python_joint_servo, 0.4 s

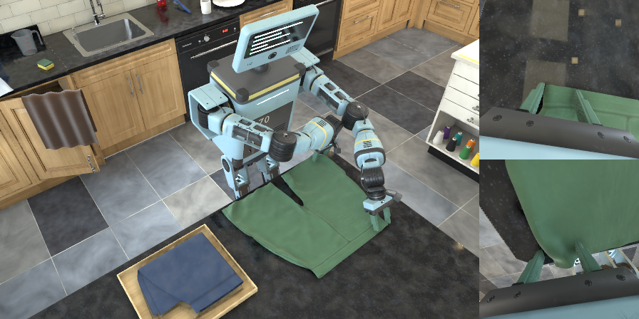R joints 94 -17 -103 82 -82 79 -82, 259 167 954, -18 -4 -98, 0 -100 4, 60. L joints 88 6 -91 45 -113 58 -136, 689 82 953, 46 -5 -89, -3 -100 4, 56. Torso joints 511. Base. Camera 1156 -885 2229, -60 40 -69, 59 81 -4
right.servo_j([1.646, -0.299, -1.789, 1.431, -1.438, 1.382, -1.425])
right.gripper.move(0.060)
left.servo_j([1.541, 0.112, -1.595, 0.780, -1.970, 1.010, -2.375])
left.gripper.move(0.056)
torso.move(0.511)
base.move(0.000, 0.000, 0.000)

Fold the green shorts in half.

right.servo_j([1.641, -0.300, -1.794, 1.427, -1.441, 1.378, -1.428])
left.servo_j([1.537, 0.108, -1.596, 0.771, -1.970, 1.005, -2.378])
